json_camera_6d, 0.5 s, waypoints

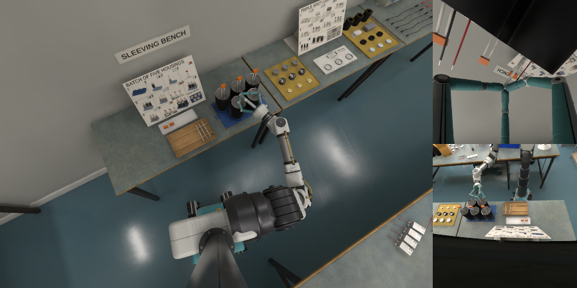R 118 -291 1108, -71 -68 18, -71 67 -22, 5, tips 0 -9 166, 6 5 167, -7 5 168. Base. Camera 1158, 0 -36 -93
{"arm": {"position": [0.118, -0.291, 1.108], "rotation": [-0.032, 0.281, 0.959, -0.705, 0.674, -0.221], "gripper": 0.005, "thumb": [0.000, -0.009, 0.166], "index": [0.006, 0.005, 0.167], "middle": [-0.007, 0.005, 0.168]}, "base": [0.000, 0.000, 0.000]}

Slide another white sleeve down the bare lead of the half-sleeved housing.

{"arm": {"position": [0.118, -0.291, 1.108], "rotation": [-0.031, 0.282, 0.959, -0.706, 0.673, -0.221], "gripper": 0.012, "thumb": [0.000, -0.012, 0.166], "index": [0.010, 0.007, 0.167], "middle": [-0.010, 0.007, 0.168]}, "base": [0.000, 0.000, 0.000]}
